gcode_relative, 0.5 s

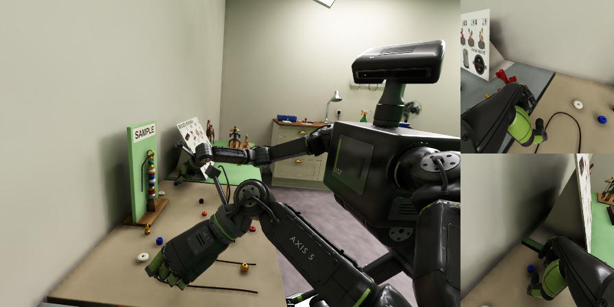R 673 -319 21, 50 6 -86, 11 -99 -1, 19, tips 17 23 106, 17 70 108, 7 43 74, -10 40 66, -22 39 60. L 575 228 68, 34 -37 -87, -75 -67 0, 18, tips 17 -24 107, 17 -71 108, 6 -44 75, -10 -40 66, -21 -39 59. Base. Camera 494 584 408, -5 -96 -26, -100 4 6

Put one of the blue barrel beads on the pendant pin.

T1 G91 G1 X11.7 Y3.2 Z-22.5 A0.0 B0.0 C0.0 S9.0
T1 M100 (thumb) 0.6 5.6 -0.6
T1 M100 (index) 1.1 -9.7 0.0
T2 G91 G1 X0.0 Y0.0 Z0.0 A0.0 B0.0 C0.0 S18.8
